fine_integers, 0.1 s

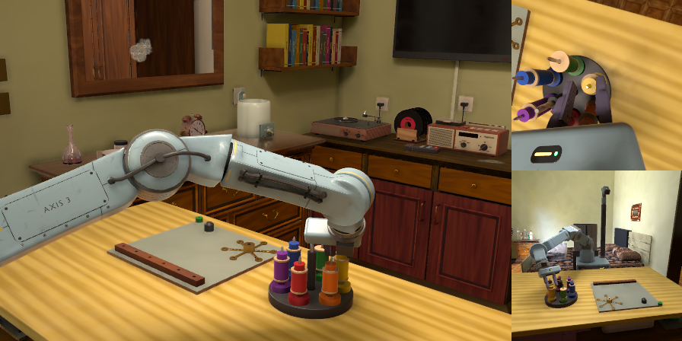R 790 -246 103, 55 31 -78, 51 -86 1, 31. Base. Camera -86 -806 527, 71 66 -25, 68 -73 1
78976,-24563,10317,-27115,-7402,-9648,3102,0,0,0

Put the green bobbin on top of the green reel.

79109,-24743,11318,-27115,-7402,-9649,3102,0,2,0
